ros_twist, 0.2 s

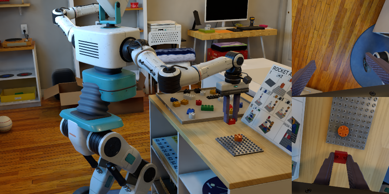R 229 -605 78, 0 1 -100, -91 40 0, 31. L 383 503 238, 0 0 -100, 0 -100 0, 128. Base. Camera -940 -1389 640, 63 71 -32, 74 -67 -3

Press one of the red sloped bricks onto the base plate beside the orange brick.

right_twist: {linear: {x: -0.042, y: -0.099, z: -0.055}, angular: {x: -0.03, y: 0.00, z: -0.19}}
right_gripper: {position: 0.000}
left_twist: {linear: {x: 0.000, y: 0.000, z: 0.000}, angular: {x: 0.00, y: 0.00, z: 0.00}}
left_gripper: {position: 0.128}
cmd_vel: {linear: {x: 0.000, y: 0.000}, angular: {z: 0.00}}
